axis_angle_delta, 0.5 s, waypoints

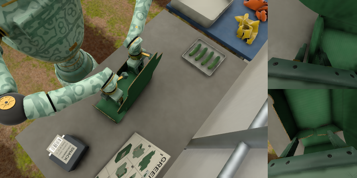R 494 -113 88, -2 0 -100, 100 -5 -2, 92. L 512 115 39, 23 -1 -97, -4 -100 0, 37. Base. Camera 709 -260 813, -19 31 -93, 84 54 1

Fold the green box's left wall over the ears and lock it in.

right position: 0.0 -0.1 -1.2; rotation: -0.66 -0.02 -0.75 0.5; gripper: 9.2
left position: 1.1 1.0 -1.3; rotation: -0.04 -1.00 0.02 14.8; gripper: 3.6
base: 0.0 0.0 0.0
